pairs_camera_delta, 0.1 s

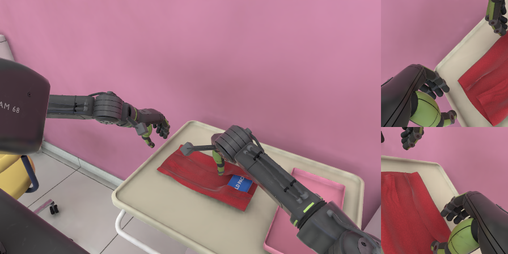R 83 104 785, 5 71 70, -5 -70 72, 47, tips 15 16 125, 21 78 125, 4 78 126, -13 78 122, -28 80 109. L -103 39 851, 11 70 70, -68 57 -46, 34, tips 15 -22 125, 21 -71 125, 4 -71 125, -12 -72 122, -28 -74 109. Base. Camera 1381, 1 -81 -58

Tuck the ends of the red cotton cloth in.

R: position x=-30 y=-10 z=+13 rotation rx=-1.5 ry=-7.5 rz=-5.1 grip=+1 thumb thumb_x=+0 thumb_y=+0 thumb_z=+0 index index_x=+0 index_y=+0 index_z=+0 middle middle_x=+0 middle_y=+0 middle_z=+0 ring ring_x=+0 ring_y=+0 ring_z=+0 little little_x=+0 little_y=+0 little_z=+0 | L: position x=-31 y=-2 z=-5 rotation rx=-2.7 ry=+4.8 rz=+6.9 grip=-1 thumb thumb_x=+0 thumb_y=+0 thumb_z=-1 index index_x=+0 index_y=+1 index_z=+0 middle middle_x=+0 middle_y=+0 middle_z=+0 ring ring_x=+0 ring_y=+0 ring_z=+0 little little_x=+0 little_y=+1 little_z=+0 | base forward=+0 left=+0 turn_left=+0.0
